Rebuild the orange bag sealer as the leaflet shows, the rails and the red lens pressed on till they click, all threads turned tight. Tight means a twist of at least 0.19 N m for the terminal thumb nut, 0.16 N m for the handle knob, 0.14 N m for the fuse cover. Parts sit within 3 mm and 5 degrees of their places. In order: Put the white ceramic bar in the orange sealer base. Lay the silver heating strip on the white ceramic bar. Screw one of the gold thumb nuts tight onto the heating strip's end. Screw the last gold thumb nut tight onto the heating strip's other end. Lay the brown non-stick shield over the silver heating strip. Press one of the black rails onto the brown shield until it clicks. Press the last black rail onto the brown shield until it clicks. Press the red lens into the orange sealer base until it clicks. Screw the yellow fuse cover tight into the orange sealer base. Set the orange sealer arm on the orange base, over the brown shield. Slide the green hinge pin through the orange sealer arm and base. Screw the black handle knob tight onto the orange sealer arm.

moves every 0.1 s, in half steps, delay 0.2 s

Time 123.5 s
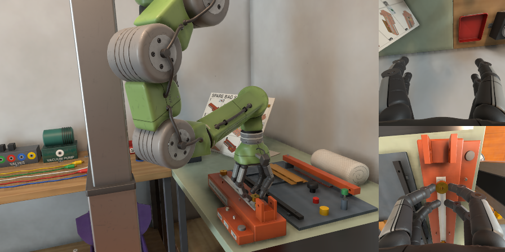C513 R539596457500600500403500476020t518483646i518518647m482512644r482490644e485540403 L465535661498597526401501486126t518574647i518426647m482426647r482574647e473507575

R501508498
R501510498
R499508497
R499504497
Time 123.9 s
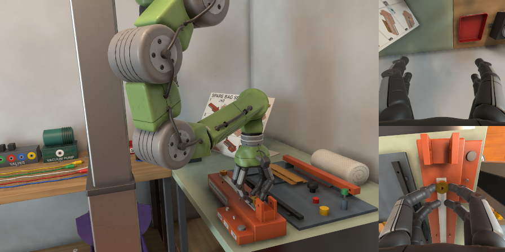C513 R539597457500600499403500476020t518483646i518518647m482512644r482490644e485541403 L465535661498597526401501486126t518574647i518426647m482426647r482574647e473507575

hold
hold
R505502521t500507498i501490497m500498499r500501500
R505502540t500508498i501489496m500497499r500502499
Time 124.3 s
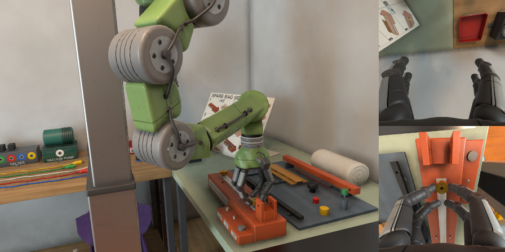C513 R539598457500600500403500476020t518483646i518518647m482512644r482490644e485541403 L465535661498597526401501486126t518574647i518426647m482426647r482574647e473507575

R489500526t500506498i501488496
R472500495t500496502i500500501m500506503r500493503
R482500455i500506503
R505500430e448492486
